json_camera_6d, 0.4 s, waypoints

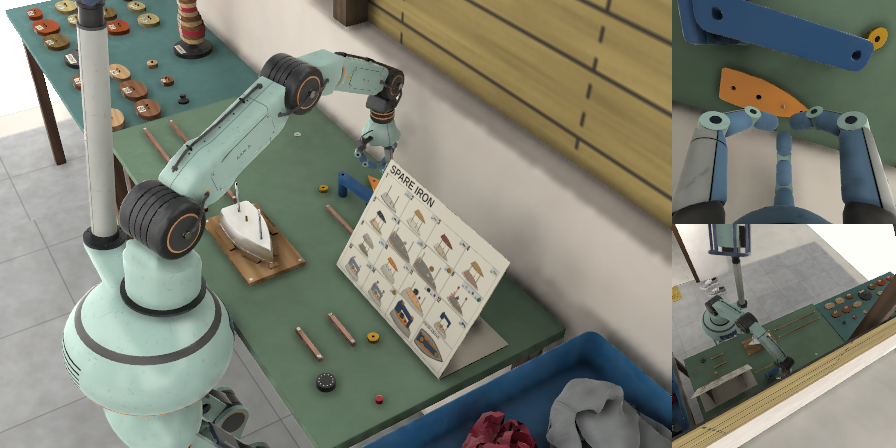R 111 -142 2033, -1 78 63, -39 -58 72, 15, tips 0 -16 133, 13 8 133, -13 8 132. Base. Camera 1246, 0 -78 -63
{"arm": {"position": [0.111, -0.142, 2.033], "rotation": [-0.922, 0.239, -0.305, -0.387, -0.581, 0.716], "gripper": 0.015, "thumb": [0.000, -0.016, 0.133], "index": [0.013, 0.008, 0.133], "middle": [-0.013, 0.008, 0.132]}, "base": [0.000, 0.000, 0.000]}

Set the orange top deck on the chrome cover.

{"arm": {"position": [0.119, -0.122, 2.062], "rotation": [-0.856, 0.327, -0.401, -0.517, -0.541, 0.663], "gripper": 0.015, "thumb": [0.000, -0.016, 0.133], "index": [0.014, 0.008, 0.133], "middle": [-0.014, 0.008, 0.133]}, "base": [0.000, 0.000, 0.000]}
